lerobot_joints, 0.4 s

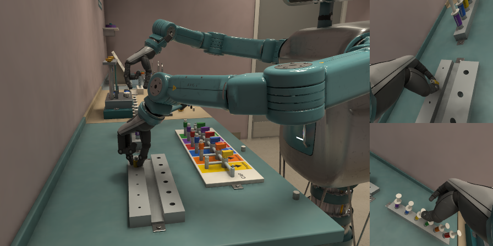R joints 108 45 -86 87 81 -63 45, 632 -195 194, -2 24 -97, 100 10 0, 21, tips 15 22 124, 15 72 125, 6 44 74. L joints 91 33 -88 84 67 -52 28, 629 115 41, 0 0 -100, -87 49 0, 1, tips 16 -34 124, 16 -56 125, 7 -43 72. Torso joints 250. Base. Camera 573 833 335, -10 -96 -26, -99 10 0
{"right_j1.pos": 107.6, "right_j2.pos": 44.9, "right_j3.pos": -85.9, "right_j4.pos": 87.4, "right_j5.pos": 81.0, "right_j6.pos": -62.8, "right_j7.pos": 44.6, "right_grip.pos": 22, "right_thumb_x.pos": 15.4, "right_thumb_y.pos": 21.9, "right_thumb_z.pos": 124.5, "right_index_x.pos": 15.3, "right_index_y.pos": 72.2, "right_index_z.pos": 125.4, "right_middle_x.pos": 6.0, "right_middle_y.pos": 43.7, "right_middle_z.pos": 74.5, "left_j1.pos": 91.4, "left_j2.pos": 32.5, "left_j3.pos": -88.4, "left_j4.pos": 83.5, "left_j5.pos": 66.9, "left_j6.pos": -52.2, "left_j7.pos": 27.6, "left_grip.pos": 1, "left_thumb_x.pos": 15.6, "left_thumb_y.pos": -34.0, "left_thumb_z.pos": 123.7, "left_index_x.pos": 16.0, "left_index_y.pos": -56.5, "left_index_z.pos": 124.9, "left_middle_x.pos": 6.6, "left_middle_y.pos": -43.5, "left_middle_z.pos": 71.7, "t1.pos": 250.4, "forward.pos": 0.0, "left.pos": 0.0, "turn_left.pos": 0.0}

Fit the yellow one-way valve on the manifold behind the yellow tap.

{"right_j1.pos": 107.6, "right_j2.pos": 44.9, "right_j3.pos": -85.9, "right_j4.pos": 87.4, "right_j5.pos": 80.9, "right_j6.pos": -62.8, "right_j7.pos": 44.6, "right_grip.pos": 22, "right_thumb_x.pos": 15.5, "right_thumb_y.pos": 21.5, "right_thumb_z.pos": 124.5, "right_index_x.pos": 15.0, "right_index_y.pos": 72.5, "right_index_z.pos": 125.4, "right_middle_x.pos": 5.9, "right_middle_y.pos": 43.7, "right_middle_z.pos": 74.6, "left_j1.pos": 93.4, "left_j2.pos": 34.1, "left_j3.pos": -87.3, "left_j4.pos": 87.4, "left_j5.pos": 67.5, "left_j6.pos": -55.2, "left_j7.pos": 29.2, "left_grip.pos": 0, "left_thumb_x.pos": 18.3, "left_thumb_y.pos": -57.2, "left_thumb_z.pos": 114.1, "left_index_x.pos": 20.9, "left_index_y.pos": -32.7, "left_index_z.pos": 114.0, "left_middle_x.pos": 6.6, "left_middle_y.pos": -43.6, "left_middle_z.pos": 66.9, "t1.pos": 250.4, "forward.pos": 0.0, "left.pos": -0.2, "turn_left.pos": 0.0}
